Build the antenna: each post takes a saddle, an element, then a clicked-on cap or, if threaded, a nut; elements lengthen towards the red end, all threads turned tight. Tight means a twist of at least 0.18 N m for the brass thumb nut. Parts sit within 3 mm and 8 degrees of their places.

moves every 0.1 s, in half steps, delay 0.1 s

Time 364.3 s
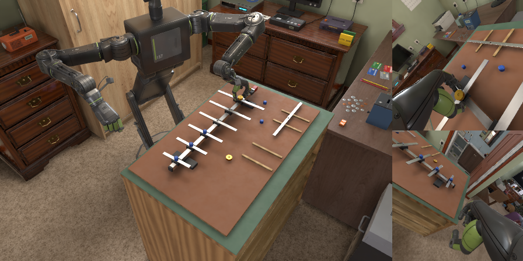C543 R410726492499600502575502434015t518526607i517568607m506543574r490540566l479539560e334679556 L551743566500600499413499450032t515477624i524430625m507430625r490460566l479461559e569668611

hold
hold
hold
L500496500
hold
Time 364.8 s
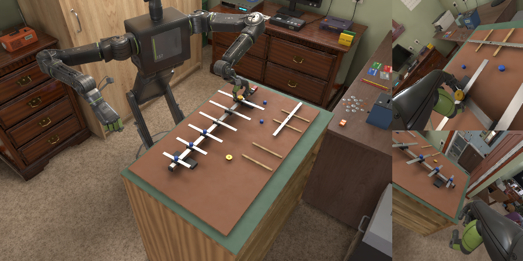C543 R410726492499600502575502434015t518526607i517568607m506543574r490540566l479539560e334679556 L551742565500600499413499450032t515477624i524430625m507430625r490460566l479461559e569668611

hold
hold
L501498504500502500500t500495500i500503500m500505500
L501500504500506500500
L500500502500512500500i500504500m500505500
L500498502500514500500t500496500i500504500m500499500
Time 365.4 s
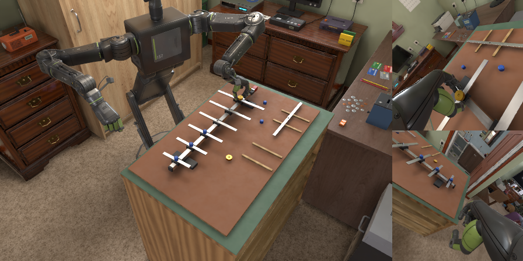C543 R410726492499600502575502434015t518526607i517568607m506543574r490540566l479539560e334679556 L552742566500600500412499452026t515474624i524432625m507433625r490460566l479461559e569668611

L500498502500518500500m500499500
L500498502500526500500t500496500i500499500
L500498502500556500500t500498499i499501500m500504499e509482529
L501500504500588500500t500494498i499503499m500506498r500500497l500500498
L501498506500602498500t500495498
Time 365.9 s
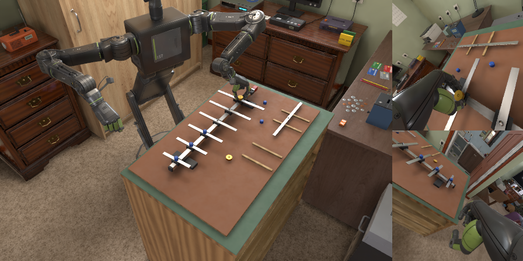C543 R410726492499600502575502434015t518526607i517568607m506543574r490540566l479539560e334680556 L551743565499600500401499488022t516470624i524434625m506433625r490460566l479461559e572665619

L501498506500604498500t499494498i500503499r500500497l501500497e527490591
L501498506500606500500t498492498m500505499r500500497
L501498504500606500500t498491498l501499498e522522618
L503498504500600498500t498490497i499503499m499506498r500500497l500500498
L503498506500596498500l500500498
